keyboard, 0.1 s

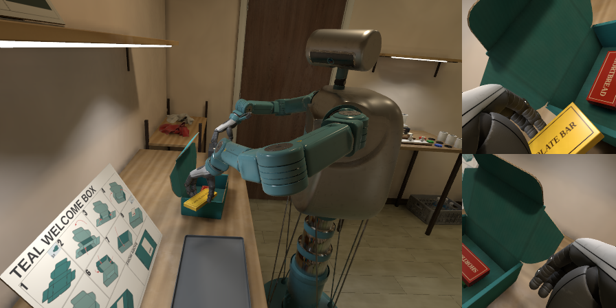R -6 438 1155, 6 94 -34, -99 0 -16, 28, tips 15 25 124, 21 69 126, 4 69 125. L -68 483 788, 0 100 0, 86 0 -51, 48, tips 15 -13 124, 21 -76 125, 4 -76 125. Base. Camera 611, 3 38 93, 100 -7 0

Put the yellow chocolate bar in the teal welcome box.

L> d1 w23 q3 x14
